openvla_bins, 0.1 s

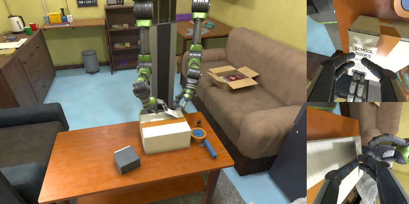R 72 47 1221, 82 35 45, 54 -75 -39, 0, tips 0 -5 145, 12 7 147, -12 8 146. L 155 29 1244, -47 68 56, 20 70 -69, 14, tips 0 16 145, 12 -15 146, -12 -14 146. Base. Camera 956, -2 -82 -58

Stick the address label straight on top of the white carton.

125 133 131 127 124 133 0 128 128 128 128 128 128 128 128 128 121 134 130 128 128 128 29 128 128 128 128 128 128 128 128 128 128 128 128
